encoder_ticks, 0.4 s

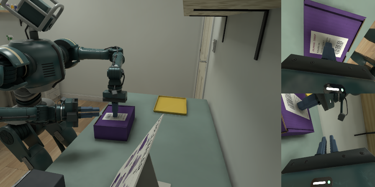R joints 73 79 -113 141 129 44 -152, 419 -183 165, 88 46 -8, 8 1 100, 12. L joints 91 10 -97 87 92 -78 -9, 449 -37 85, 0 -8 -100, -100 -8 0, 0. Torso joints 375. Base. Camera 742 -850 523, -19 92 -35, 98 21 2
2876,2948,766,3649,3513,2543,315,12,3078,2163,939,3033,3094,1159,1945,0,375,0,0,2048

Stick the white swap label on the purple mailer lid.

2875,2949,765,3651,3512,2545,315,12,3084,2165,945,3045,3097,1152,1954,0,375,0,0,2048
